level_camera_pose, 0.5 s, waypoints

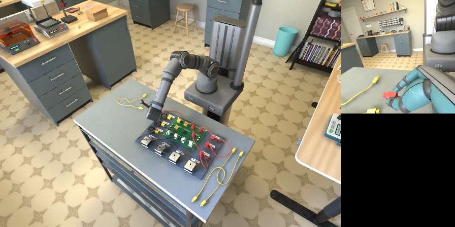R -171 839 859, -62 60 50, 65 3 76, 4, tips 13 27 105, 13 49 105, 6 37 55. Base. Camera 1758, -4 73 68, 100 5 0
R457710465438560550565503576004t500500500i500500500m500500500 B500500500

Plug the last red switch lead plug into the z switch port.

R471699457430567525560535572000t501509497i501492497m500500499
